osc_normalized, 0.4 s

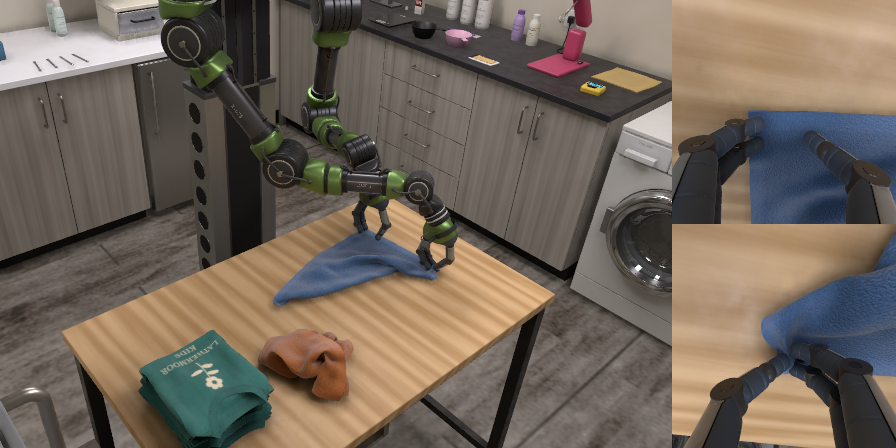R 595 162 839, -2 7 -100, -96 -28 0, 0, tips 0 -2 144, 12 14 145, -12 11 148. L 376 131 843, 2 -4 -100, 100 9 2, 39, tips 0 29 146, 12 -28 146, -12 -27 147. Base. Camera 1392 -951 1851, -61 57 -56, 66 75 5

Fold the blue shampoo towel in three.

[0.000, 0.000, 0.000, 0.000, 0.000, 0.000, 1.00, 0.000, 0.000, 0.000, 0.000, 0.000, 0.000, 0.000, 0.000, 0.000, -0.017, -0.001, -0.043, -0.001, 0.051, 0.000, 0.38, 0.000, 0.000, 0.000, 0.000, 0.000, 0.000, 0.000, 0.000, 0.000, 0.000, 0.000, 0.000]
